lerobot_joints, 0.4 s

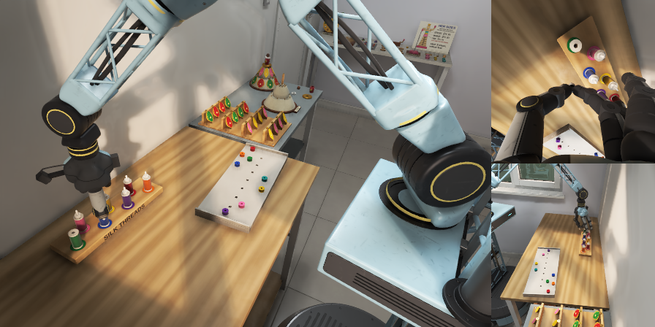R joints -35 44 -8 93 3 41 53, 702 349 133, 5 -3 -100, 90 -44 6, 0, tips 0 -15 175, 30 95 176, 0 9 178, -30 96 176. Torso joints 545. Camera 94 637 713, 44 -69 -58, -81 -58 6
{"j1.pos": -35.0, "j2.pos": 43.9, "j3.pos": -7.7, "j4.pos": 93.3, "j5.pos": 3.4, "j6.pos": 41.4, "j7.pos": 53.1, "grip.pos": 0, "thumb_x.pos": 0.0, "thumb_y.pos": -14.5, "thumb_z.pos": 175.2, "index_x.pos": 30.3, "index_y.pos": 95.2, "index_z.pos": 176.3, "middle_x.pos": 0.0, "middle_y.pos": 9.0, "middle_z.pos": 177.6, "ring_x.pos": -30.3, "ring_y.pos": 95.5, "ring_z.pos": 176.2, "t1.pos": 545.1}

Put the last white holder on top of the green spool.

{"j1.pos": -37.8, "j2.pos": 50.2, "j3.pos": -8.7, "j4.pos": 81.7, "j5.pos": 4.4, "j6.pos": 46.6, "j7.pos": 58.7, "grip.pos": 0, "thumb_x.pos": 0.0, "thumb_y.pos": -6.2, "thumb_z.pos": 171.9, "index_x.pos": 30.3, "index_y.pos": 94.9, "index_z.pos": 176.4, "middle_x.pos": 0.0, "middle_y.pos": -3.9, "middle_z.pos": 171.4, "ring_x.pos": -30.3, "ring_y.pos": 95.1, "ring_z.pos": 176.4, "t1.pos": 545.1}
